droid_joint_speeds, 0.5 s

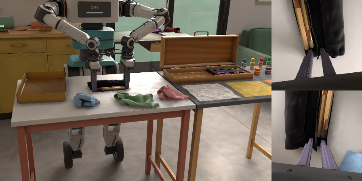R joints 91 14 -117 83 -82 64 -25, 466 -60 14, -5 1 -100, 100 2 -5, 22. L joints 88 29 -112 93 90 -69 -25, 449 133 14, -5 1 -100, -100 -1 5, 22. Torso joints 384. Base. Camera 2111 -300 618, -90 27 -35, 27 96 3

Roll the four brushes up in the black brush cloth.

[-0.03, -0.04, 0.03, -0.16, 0.04, 0.03, -0.12, 0.82, -0.02, -0.05, 0.03, -0.16, 0.04, -0.02, -0.11, 0.83, 0.000, 0.000, 0.000, 0.000]
